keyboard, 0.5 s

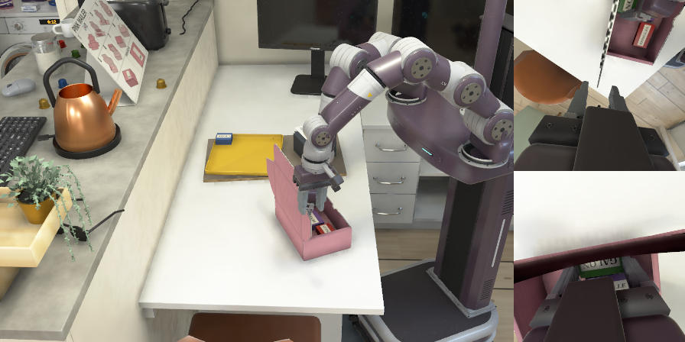R 55 1118 1401, -36 93 -8, -32 -4 95, 77. L 92 936 1211, -8 100 -2, 93 9 35, 40. Base. Camera 1164, -3 56 83, 100 5 0

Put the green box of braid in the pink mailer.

R> f21 z15
